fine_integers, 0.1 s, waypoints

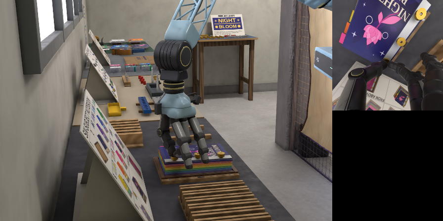R 669 406 89, 0 0 -100, -69 72 0, 0, tips 0 -13 173, 30 95 176, 0 10 175, -30 95 176. Camera 561 1594 526, 11 -96 -26, -99 -10 -2
66899,40643,8853,-11739,29116,62,0,0,-1268,17317,3034,9511,17632,0,960,17504,-3034,9523,17647

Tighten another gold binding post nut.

66783,40436,8335,-4899,31085,8,0,0,166,16610,3034,9474,17649,0,-1360,16284,-3034,9509,17657
